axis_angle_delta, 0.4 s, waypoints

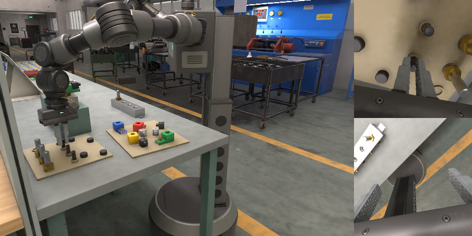R 334 -194 1163, 0 0 -100, 0 -100 0, 110. L 559 475 892, 0 0 -100, 78 63 0, 11. Base. Camera 269 1306 1253, -12 -94 -33, -99 13 0

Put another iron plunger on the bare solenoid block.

right position: 0.0 0.0 0.0
left position: -1.4 -0.9 2.1; rotation: 0.00 0.01 1.00 4.6; gripper: 0.0
base: 0.0 0.0 0.0
